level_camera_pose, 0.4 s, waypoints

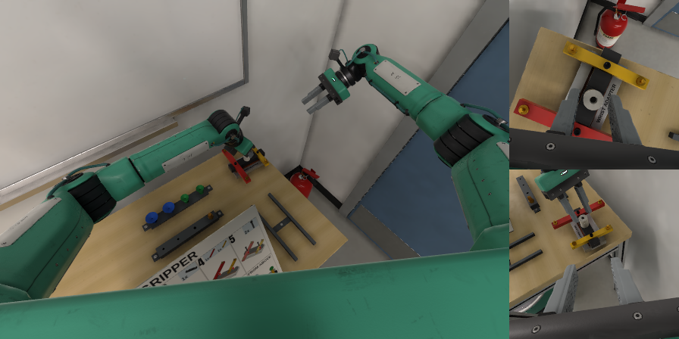R 180 513 620, -75 64 -19, -25 -1 97, 40. L -32 654 535, 27 91 30, 75 0 -67, 35. Base. Camera 742, 0 82 57, 100 0 0
R545628405425564481475499597040 L492664384527591530575500433035 B500500500

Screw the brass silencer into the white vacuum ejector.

L484657370512595528593499463034
